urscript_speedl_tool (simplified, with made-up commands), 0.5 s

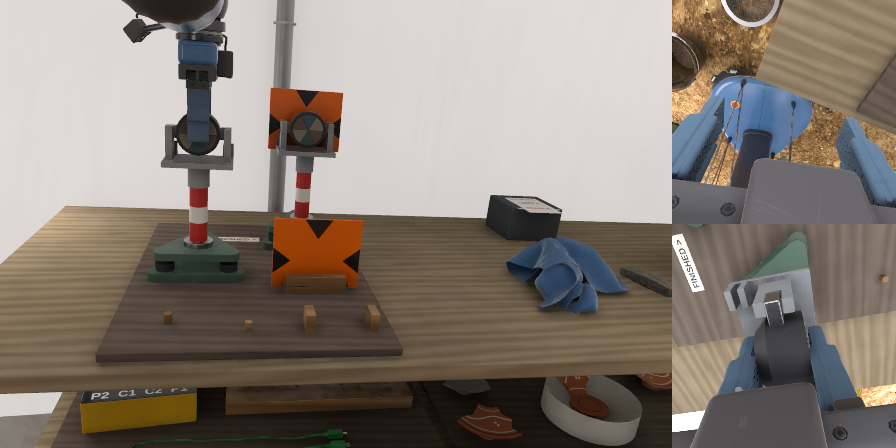R -189 117 774, 0 100 -1, 17 -1 -98, 40. L -422 123 533, 0 100 0, 92 0 38, 94. Base. Camera 348, 2 30 95, 100 -8 0

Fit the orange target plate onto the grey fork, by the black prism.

right: speedl(in_tool([0.000, 0.000, 0.007, 0.00, 0.00, 0.00]), a=5)
right: rq_move(109)
left: speedl(in_tool([0.000, 0.000, 0.000, 0.00, 0.00, 0.00]), a=5)
left: rq_move(0)
set_base([0.000, 0.000, 0.000])
